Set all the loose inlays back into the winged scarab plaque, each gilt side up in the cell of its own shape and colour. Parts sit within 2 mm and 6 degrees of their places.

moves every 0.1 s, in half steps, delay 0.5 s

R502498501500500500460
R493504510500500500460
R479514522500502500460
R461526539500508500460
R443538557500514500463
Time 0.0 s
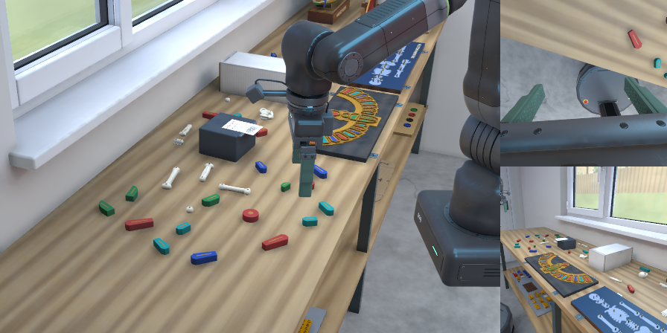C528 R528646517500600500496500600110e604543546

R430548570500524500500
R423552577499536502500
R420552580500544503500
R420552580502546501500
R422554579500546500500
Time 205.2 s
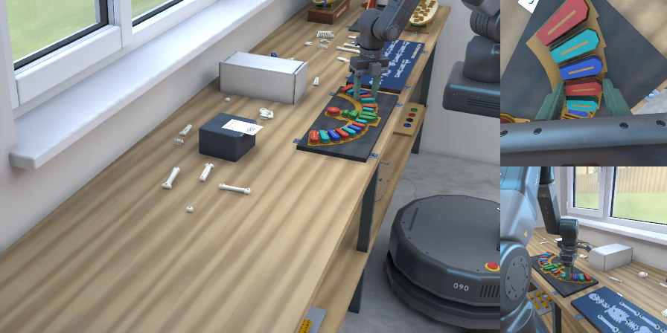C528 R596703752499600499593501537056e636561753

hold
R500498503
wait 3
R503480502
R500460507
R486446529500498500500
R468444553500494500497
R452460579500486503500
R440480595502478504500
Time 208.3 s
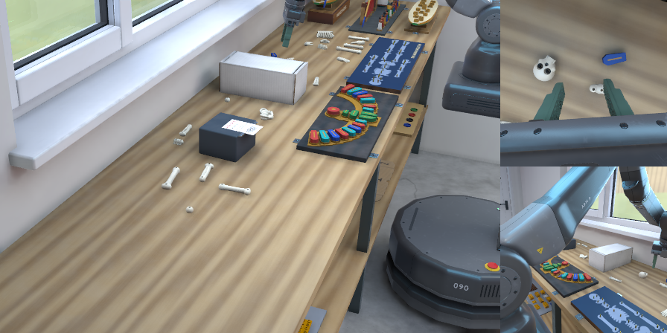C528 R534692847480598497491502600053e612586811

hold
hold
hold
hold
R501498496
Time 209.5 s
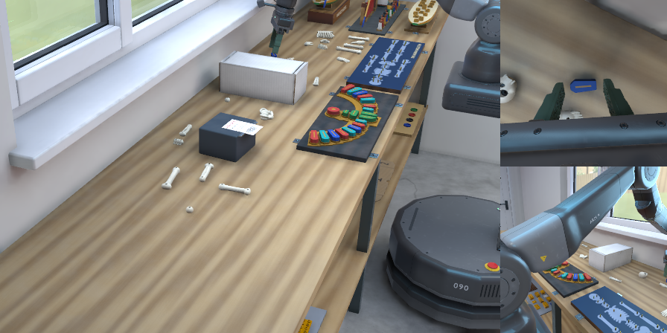C528 R528701855479598497486500599053e607595815

R501510498
hold
hold
R502498501500500500478
hold
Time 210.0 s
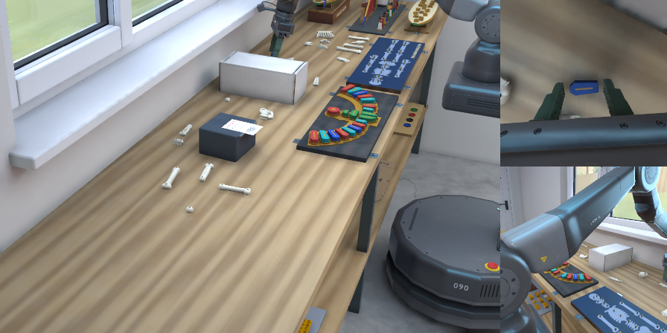C528 R529706855479598497485500599053e606596815

hold
hold
hold
hold
hold
hold
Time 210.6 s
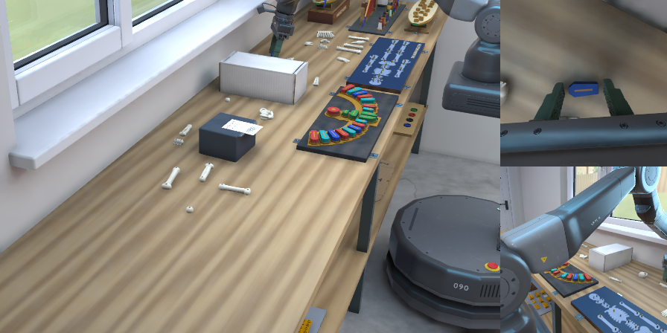C528 R529707855479598497485500599053e606597815

R501478498
R505452494
R516426475500498500500
R529418451501492498500
R544436423502484497500
R560466400502474497500
R566486387501464496500
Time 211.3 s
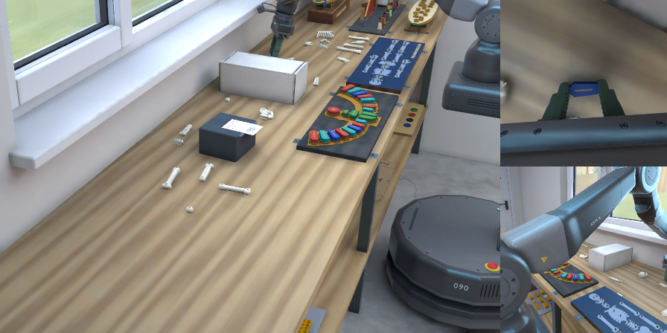C528 R528705855479598497485500599039e606596815

R567496386501458496500
R567500386501454496500
R567500386501450496500
R567498386500448497500
R569498387500450497500
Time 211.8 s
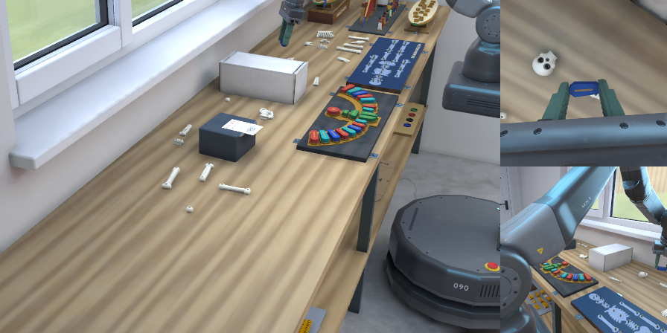C528 R538689839481598496474499596039e616578805

R569498387500450497500
R567498386498450499500
R567498386496450499500
R569498387496450499500
R569498387496450499500
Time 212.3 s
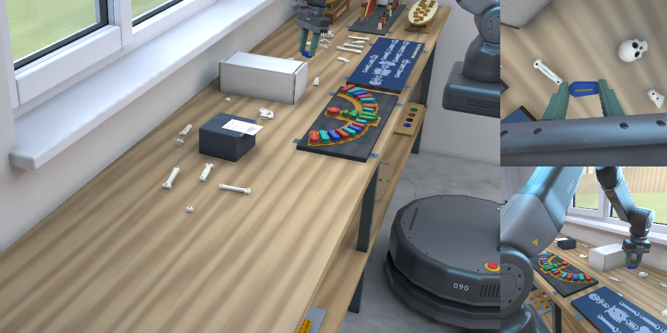C528 R556689809487599490435499576039e625565790

R567498386494452501500
R566498387494458501500
R566500387496464502500
R564512393496474502500
R558524406497482500500
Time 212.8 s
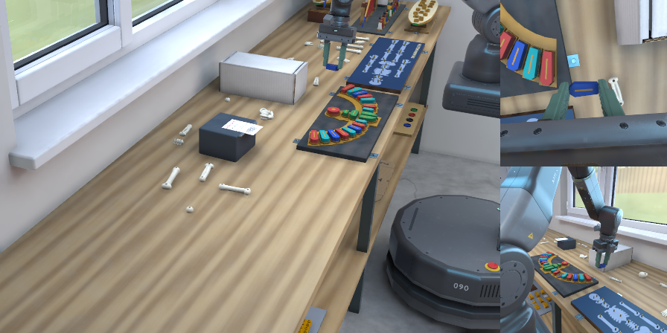C528 R575689778494599485407501538039e635558776

R536534437497490500500
R518538469
R507526490
hold
hold
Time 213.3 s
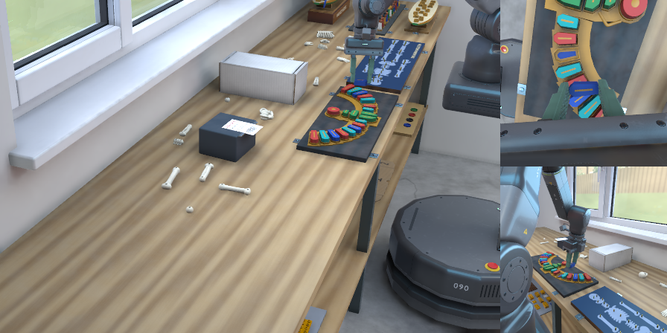C528 R595691745500598480400500500039e644554758

hold
hold
hold
hold
R500498503
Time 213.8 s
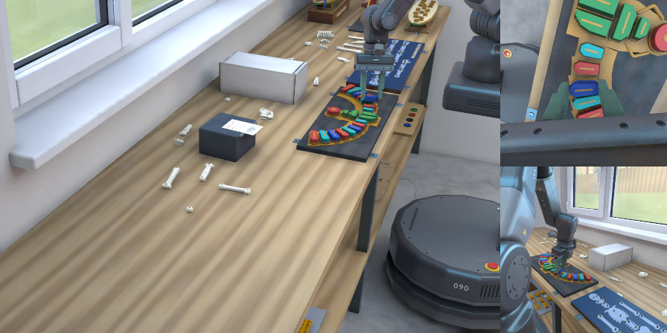C528 R598697738500598479400500497039e641557754

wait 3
R502514501
R499528502
R499526502
R500516500
R502508501
hold
R502502501500500500500
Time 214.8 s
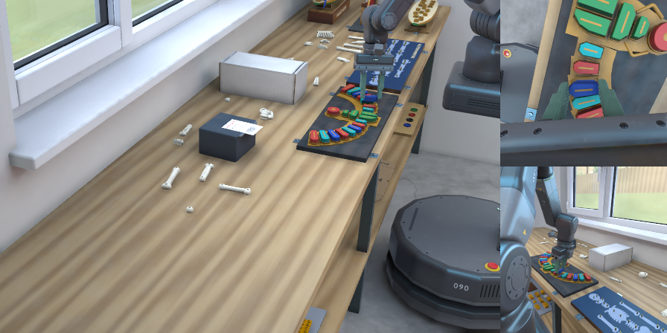C528 R598699738501598479400500497039e639559753

hold
R502502501500500500510
R502502501500500500509
hold
hold
hold
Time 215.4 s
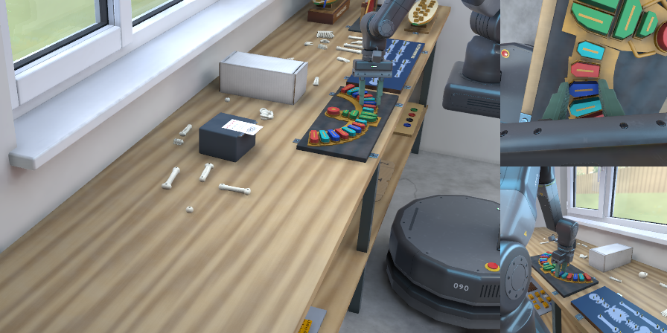C528 R598702738501598479400500497039e637560753

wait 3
R502480501
R503460502
R505436504
R506418505500500500532
R517404508
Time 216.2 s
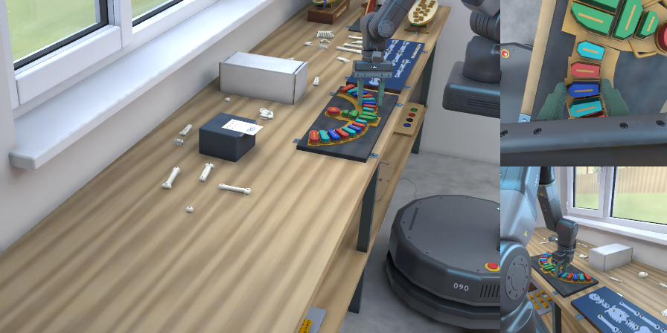C528 R598703738501598479400500497048e637561753

R529400511
R541406515
R546420519
R537442517
R526462512
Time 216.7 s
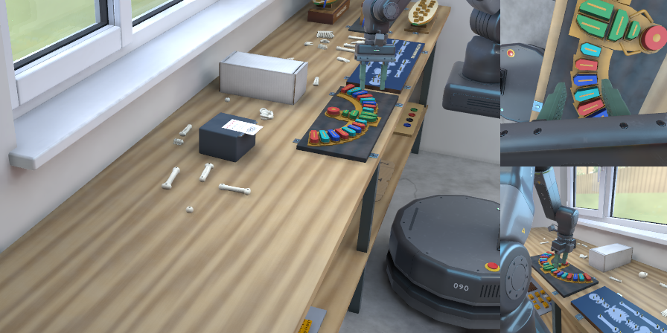C528 R599688739501598479400500497048e647553757

R514482505
hold
hold
hold
R502498501
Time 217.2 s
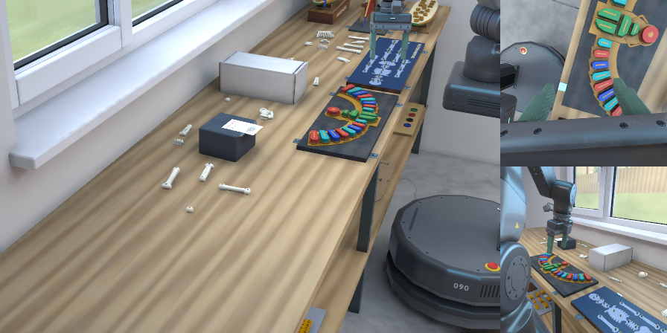C528 R608667743500598479400500497080e670542768

hold
hold
hold
hold
hold
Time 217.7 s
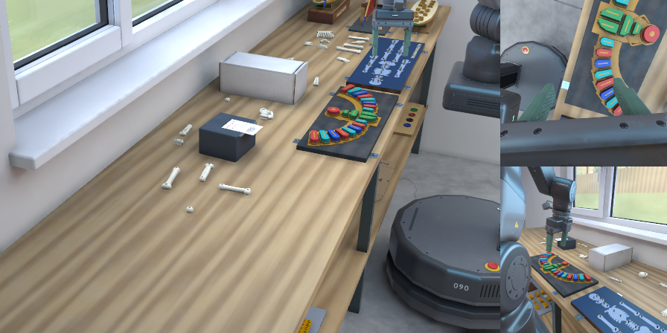C528 R609665743501598479400500497080e673542769

hold
hold
hold
hold
hold
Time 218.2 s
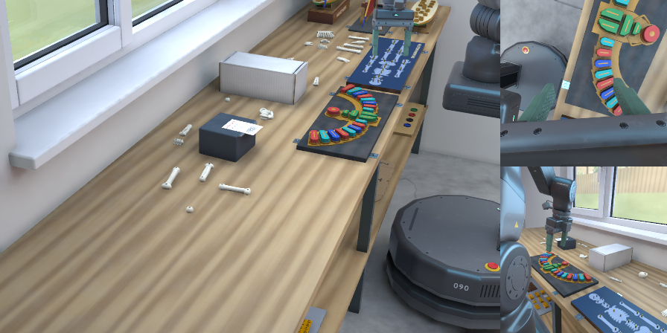C528 R609665743501598479400500497080e673542770

done
